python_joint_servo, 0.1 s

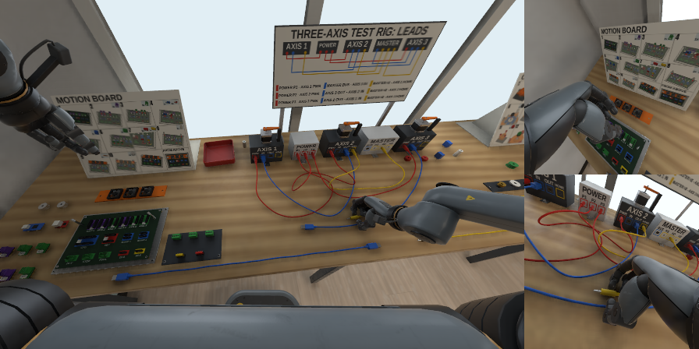R joints 88 112 -127 127 -132 18 -108, 383 -316 0, -3 26 -97, 99 -14 -6, 8, tips 16 26 107, 25 57 109, 6 44 75, -13 41 67. L joints 117 121 -101 117 -95 93 -98, 420 402 284, -1 -25 -97, -41 -88 23, 20, tips 16 -28 124, 25 -65 124, 6 -65 124, -13 -41 66. Torso joints 649. Base. Camera 124 1 558, 62 0 -78, 1 -100 0
right.servo_j([1.529, 1.959, -2.216, 2.216, -2.309, 0.312, -1.890])
right.gripper.move(0.008)
right.move_thumb(0.016, 0.026, 0.107)
right.move_index(0.025, 0.057, 0.109)
right.move_middle(0.006, 0.044, 0.075)
right.move_ring(-0.013, 0.041, 0.067)
left.servo_j([2.036, 2.117, -1.766, 2.047, -1.653, 1.628, -1.706])
left.gripper.move(0.020)
left.move_thumb(0.016, -0.028, 0.124)
left.move_index(0.025, -0.065, 0.124)
left.move_middle(0.006, -0.065, 0.124)
left.move_ring(-0.013, -0.041, 0.066)
torso.move(0.649)
base.move(0.000, 0.000, 0.000)

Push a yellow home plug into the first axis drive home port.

right.servo_j([1.531, 1.946, -2.217, 2.212, -2.337, 0.311, -1.855])
right.gripper.move(0.006)
right.move_thumb(0.018, 0.026, 0.108)
right.move_index(0.024, 0.052, 0.109)
left.servo_j([2.035, 2.110, -1.768, 2.041, -1.652, 1.627, -1.705])
